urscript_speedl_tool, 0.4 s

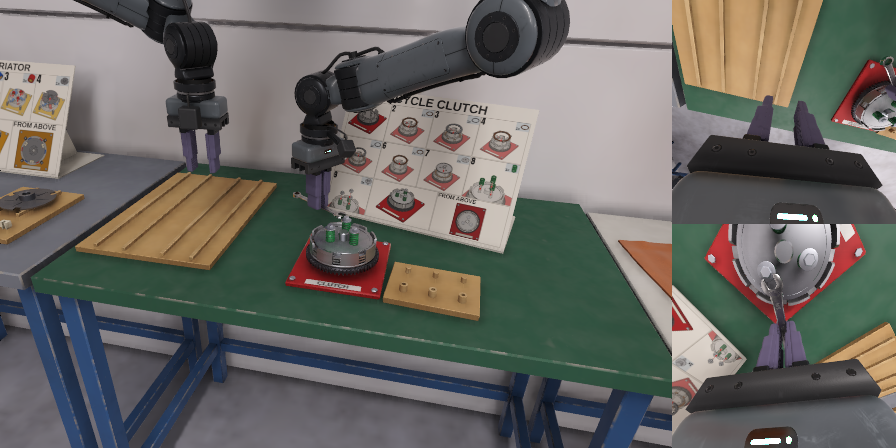R -23 386 839, 0 100 0, -70 0 -71, 10. L -237 311 825, 0 100 0, 99 0 -12, 32. Base. Camera 488, 1 46 89, 100 -3 0

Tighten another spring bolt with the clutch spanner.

speedl(in_tool([0.020, -0.004, 0.006, 0.00, 0.00, -0.01]), a=5) # right
rq_move(255) # right
speedl(in_tool([0.000, 0.000, 0.000, 0.00, 0.00, 0.00]), a=5) # left
rq_move(169) # left
set_base([0.000, 0.000, 0.000])
